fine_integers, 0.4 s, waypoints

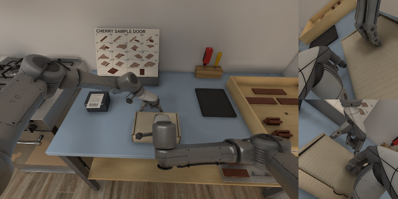R 518 -11 79, 11 -1 -99, 99 -2 11, 72, tips 11 7 133, 25 94 135, 7 95 135, -11 95 131. L 661 32 50, 0 0 -100, -11 99 0, 74, tips 9 10 133, 16 -112 134, 7 -47 80, -10 -43 72. Base. Camera 137 6 669, 71 5 -70, 7 -100 0
51789,-1128,7894,21852,21405,1145,7166,1150,705,13349,2523,9449,13486,670,9532,13511,-1144,9536,13117,66085,3201,5045,1652,-31369,-5,7356,873,1023,13299,1603,-11203,13428,701,-4704,8034,-1039,-4315,7187,0,0,0

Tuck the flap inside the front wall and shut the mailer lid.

51910,-1621,11212,21521,22069,812,4847,1384,2045,13404,2522,8004,13544,661,8330,13576,-1142,8342,13117,66825,4815,9948,2476,-31397,406,5807,982,-43,13417,1610,-10051,13503,712,-4716,7979,-1040,-4292,7196,13,-16,1
